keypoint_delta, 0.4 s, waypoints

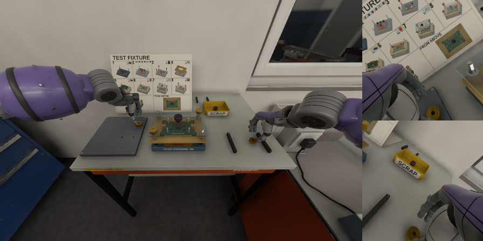R 301 355 333, 0 100 1, -1 -1 100, 38, tips 15 20 124, 23 73 125, 6 73 125, -10 40 66. L -202 341 427, 0 100 0, 1 0 -100, 37, tips 15 -20 125, 23 -72 125, 7 -73 125, -10 -40 66. Base. Head 0 40. Camera 407, 0 65 76, 100 0 0

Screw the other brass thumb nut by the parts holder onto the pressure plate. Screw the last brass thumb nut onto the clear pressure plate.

R502521503501500502501501493t500503500i500497500m500495500r500500500 L502522501498499504498500491t500495500i500503501m500504500r500500500 B500500500
